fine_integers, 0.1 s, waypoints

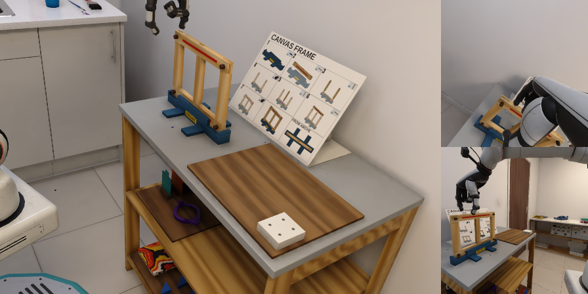R 699 27 289, 12 -4 -99, 94 -31 13, 44, tips 21 22 174, 22 112 177, 9 62 105, -14 58 93, -30 56 84. Base. Camera -251 -862 671, 70 48 -52, 61 -79 10
69872,2663,28900,24615,17767,1176,4420,2073,2154,17370,2162,11213,17652,925,6194,10486,-1396,5753,9329,-3015,5579,8426,0,0,0

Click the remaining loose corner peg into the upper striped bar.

64125,2141,30197,24595,17785,1055,4855,2318,1825,17649,2140,11445,17781,926,6194,10497,-1399,5755,9349,-2979,5582,8426,23,-30,-1
